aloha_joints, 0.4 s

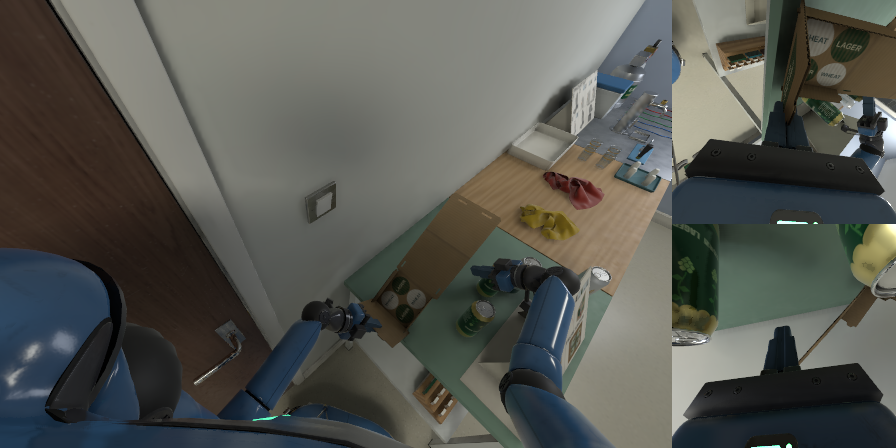R joints 22 28 64 44 -83 -80, 651 -283 172, 40 59 -71, -82 57 1, 0. L joints -15 -13 101 44 -58 -130, 412 -9 104, 33 -70 -64, 61 -36 71, 6. Torso joints 816. Base. Camera 104 22 918, 62 19 -76, 29 -96 0
[-0.265, -0.233, 1.756, 0.761, -1.010, -2.272, 0.06, 0.390, 0.487, 1.115, 0.774, -1.446, -1.394, 0.00, 0.816, 0.000, 0.000, 0.000]

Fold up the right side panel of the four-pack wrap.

[-0.264, -0.234, 1.758, 0.763, -1.014, -2.270, 0.00, 0.373, 0.498, 1.072, 0.772, -1.406, -1.402, 0.00, 0.816, 0.000, 0.000, 0.000]
